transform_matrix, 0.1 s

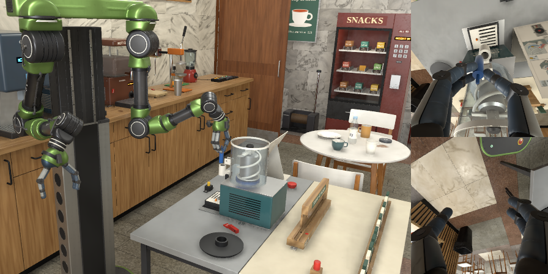R 268 -284 1032, 18 0 -98, 3 100 1, 100, tips 0 -59 145, 12 58 147, -12 58 146. L 363 452 1049, 13 -4 -99, 1 100 -4, 10, tips 0 14 144, 12 -12 146, -12 -14 146. Base. Camera 1527 -826 1623, -68 68 -29, 70 71 3
right matrix: -0.983 0.030 0.178 0.268 0.031 1.000 0.002 -0.284 -0.178 0.007 -0.984 1.032; gripper: 0.100; thumb: 0.000 -0.059 0.145; index: 0.012 0.058 0.147; middle: -0.012 0.058 0.146
left matrix: -0.991 0.011 0.134 0.363 0.006 0.999 -0.037 0.452 -0.135 -0.036 -0.990 1.049; gripper: 0.010; thumb: 0.000 0.014 0.144; index: 0.012 -0.012 0.146; middle: -0.012 -0.014 0.146
base: 0.000 0.000 0.000

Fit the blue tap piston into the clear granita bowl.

right matrix: -0.983 0.030 0.179 0.268 0.031 1.000 0.000 -0.284 -0.179 0.006 -0.984 1.032
left matrix: -0.991 0.003 0.135 0.361 -0.001 1.000 -0.028 0.469 -0.135 -0.028 -0.990 1.048; gripper: 0.000; thumb: 0.000 0.004 0.140; index: 0.012 -0.004 0.143; middle: -0.012 -0.006 0.143
base: 0.000 0.000 0.001
